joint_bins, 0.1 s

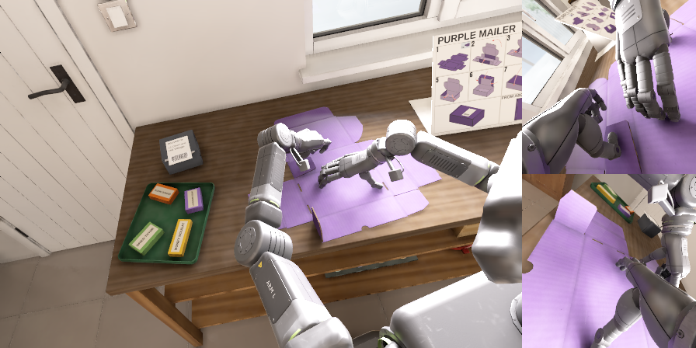R joints 56 29 -47 96 64 -72 -17, 527 -69 -3, 2 2 -100, 45 89 3, 96, tips 15 -37 105, 21 130 107, 4 129 109, -13 131 105, -31 125 83. L joints 75 6 -51 46 81 -62 -58, 666 -20 18, 17 -13 -98, -19 97 -16, 29, tips 16 -16 107, 16 -77 108, 6 -44 75, -10 -40 66, -22 -39 60. Torso joints 196. Base. Camera 37 274 770, 65 -12 -75, -33 -93 -14

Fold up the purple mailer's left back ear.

128 128 128 128 128 128 128 255 128 128 128 128 128 128 128 128 128 128 128 128 128 128 128 128 127 128 127 128 128 127 77 128 128 128 128 128 128 128 128 128 128 128 128 128 128 128 128 128 128 128
